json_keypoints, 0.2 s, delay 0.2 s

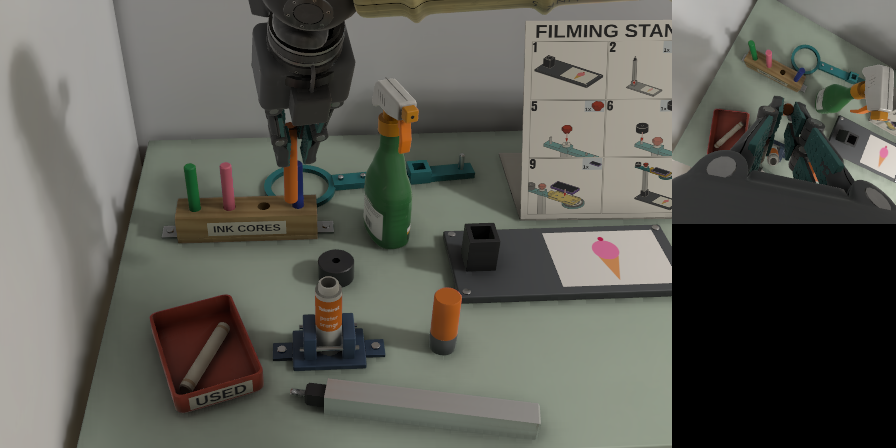R 932 73 225, 44 -7 -90, -18 -98 -1, 13. Camera 277 315 663, 72 -32 -62, -40 -92 0
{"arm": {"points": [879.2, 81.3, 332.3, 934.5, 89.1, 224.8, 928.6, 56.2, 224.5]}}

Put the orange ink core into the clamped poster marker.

{"arm": {"points": [786.4, 85.2, 329.0, 840.0, 91.5, 220.7, 834.5, 61.4, 220.5]}}
